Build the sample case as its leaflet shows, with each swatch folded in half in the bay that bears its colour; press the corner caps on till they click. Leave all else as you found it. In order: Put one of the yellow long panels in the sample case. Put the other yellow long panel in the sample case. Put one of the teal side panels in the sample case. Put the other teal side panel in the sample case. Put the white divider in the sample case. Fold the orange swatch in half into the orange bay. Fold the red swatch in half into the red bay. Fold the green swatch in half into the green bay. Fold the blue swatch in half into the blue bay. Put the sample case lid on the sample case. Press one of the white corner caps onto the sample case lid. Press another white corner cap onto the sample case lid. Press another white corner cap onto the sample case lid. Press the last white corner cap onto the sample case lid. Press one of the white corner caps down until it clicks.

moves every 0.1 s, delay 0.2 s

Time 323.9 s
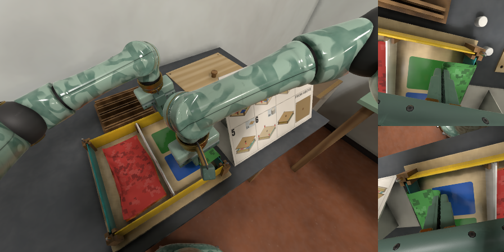C552 R505607300512599507416514448003e565525306 L478608347511599507585487551003e414562299 E500552

R490513493502500498500e481509501 L491514493502500498500
R491513494502500498500 L490514494502500497500
R491513494502500498500 L491512494502500497500
R491513493501500497500 L491512494501500498500
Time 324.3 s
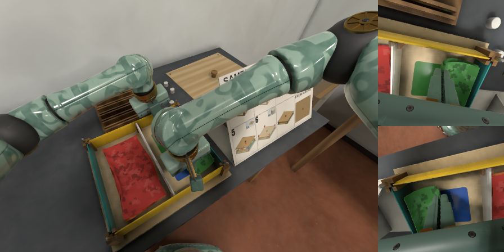C552 R501613298515598509417518448003e557529307 L474614344514599509585483550003e409566295 E500552

R491513493501500497500 L491513494501500498500
R491513494502500498500 L491513494502500497500
R491512495502500498500 L491512494
R492510495 L493511495501500498500
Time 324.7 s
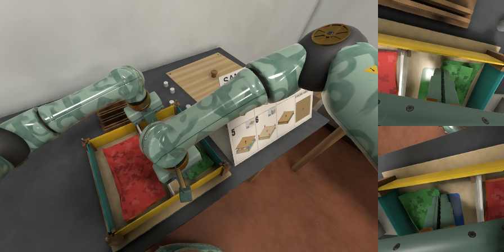C552 R497619295519597511417522448003e549532306 L470619342518598510584479550003e403570290 E500552

R495508496501500499500 L495508496
R497505497 L496506498501500499500
R498502498
hold
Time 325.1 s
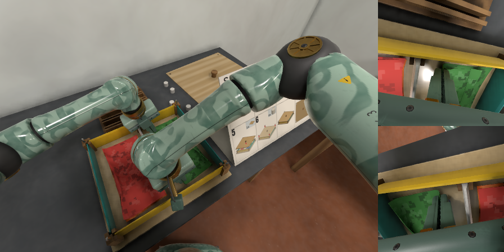C552 R494623294522597513418525449003e543535305 L467624340521597512583475550003e400573286 E500552

hold
L500500499
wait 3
R502498501 L501498500
R504495502 L503495501499501501500
